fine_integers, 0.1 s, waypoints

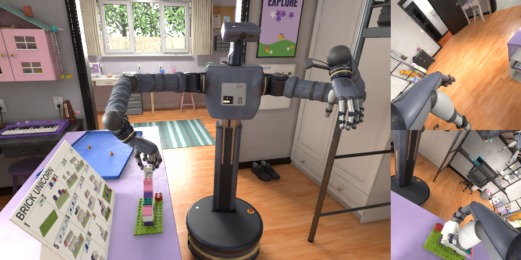R 534 -338 162, 1 0 -100, -21 98 0, 26, tips 15 25 124, 23 66 125, 7 66 125, -10 43 56, -22 42 51. L 525 309 373, 0 0 -100, -100 0 0, 96, tips 15 12 123, 21 -106 124, 4 -106 125, -13 -107 122, -28 -104 102. Base. Camera 1285 -90 614, -93 -8 -36, -9 100 0
53400,-33755,16175,-3373,31101,-2,2594,1525,2512,12402,2338,6600,12512,673,6612,12504,-1046,4252,5591,-2195,4178,5105,52538,30866,37290,22209,-22213,0,9600,1510,1202,12308,2108,-10566,12423,399,-10619,12530,-1252,-10690,12154,-2808,-10440,10220,0,0,0

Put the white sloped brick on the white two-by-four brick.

53574,-33724,16064,-3383,31161,23,1133,1717,4972,11619,2244,5391,12134,578,5497,11999,-974,4205,5628,-2155,4174,5107,52634,30774,37248,22209,-22215,6,9600,1510,1202,12308,2108,-10566,12424,399,-10619,12530,-1252,-10691,12154,-2808,-10439,10220,8,0,0
